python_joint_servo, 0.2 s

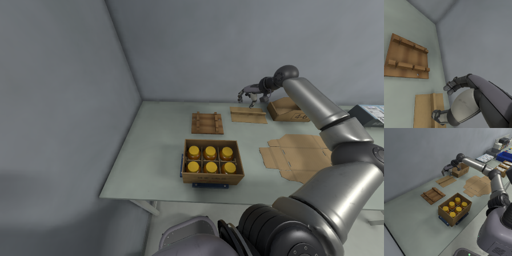R joints 119 82 72 85 -80 -65 -20, 510 -424 962, 3 -8 -100, 94 33 0, 43, tips 12 11 104, 20 67 105, 5 67 105, -8 34 55. Torso joints 686. Base. Camera 124 -27 1355, 62 -20 -76, -31 -95 0
arm.servo_j([2.078, 1.439, 1.257, 1.477, -1.396, -1.126, -0.354])
arm.gripper.move(0.043)
arm.move_thumb(0.012, 0.011, 0.104)
arm.move_index(0.020, 0.067, 0.105)
arm.move_middle(0.005, 0.067, 0.105)
arm.move_ring(-0.008, 0.034, 0.055)
torso.move(0.686)
base.move(0.000, 0.000, 0.000)

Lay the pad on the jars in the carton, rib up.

arm.servo_j([2.071, 1.381, 1.234, 1.333, -1.440, -1.100, -0.221])
arm.move_thumb(0.012, 0.012, 0.104)
base.move(0.000, 0.000, 0.001)
